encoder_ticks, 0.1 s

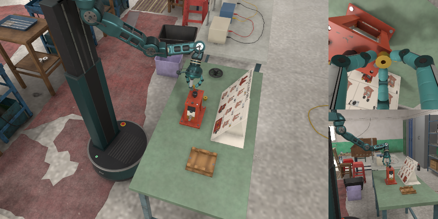R joints -29 47 49 -39 -108 -78, 571 190 209, -1 1 -100, -14 99 1, 28, tips 0 -22 152, 20 11 152, -19 11 152. Torso joints 823. Base. Camera 958 -838 1233, -33 57 -75, 88 48 -2
1721,2583,2607,1605,823,1164,28,0,-22,152,20,11,152,-19,11,152,823,0,0,2048

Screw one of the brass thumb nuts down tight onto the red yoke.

1715,2499,2776,1592,937,888,30,0,-23,152,20,12,151,-20,11,152,823,0,0,2048
